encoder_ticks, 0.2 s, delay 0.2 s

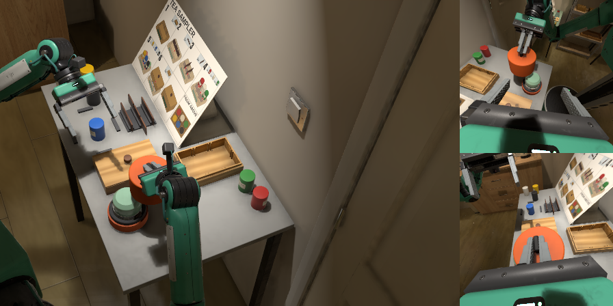R joints 42 23 -33 115 -110 76 -16, 556 4 220, 21 81 -54, 97 -25 0, 11. L joints 43 45 -21 112 -70 89 -41, 509 184 272, -8 -82 -57, -100 10 0, 110. Torso joints 628. Camera 2 -720 1418, 48 41 -78, 72 -69 9
2524,2305,1669,3360,800,2911,1872,11,2541,2561,1807,3324,1253,3062,1579,110,628

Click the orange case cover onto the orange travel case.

2499,2277,1623,3447,726,2919,1961,0,2541,2561,1807,3324,1252,3062,1579,110,628
